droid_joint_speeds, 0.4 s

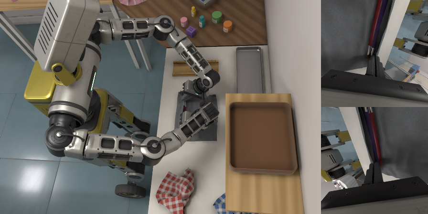R joints 67 1 -95 49 104 -96 -42, 387 -9 39, -60 1 -80, 80 -1 -60, 2. L joints 71 22 -102 65 107 -93 -49, 388 142 38, -60 0 -80, -80 0 60, 2. Torso joints 446. Base. Camera 549 -502 1222, -20 44 -88, 98 10 -17

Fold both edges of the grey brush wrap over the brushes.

[-0.02, -0.08, 0.00, -0.19, 0.02, -0.06, -0.10, 0.98, -0.02, -0.04, 0.01, -0.10, 0.02, -0.04, -0.06, 1.00, 0.000, 0.000, 0.000, 0.000]
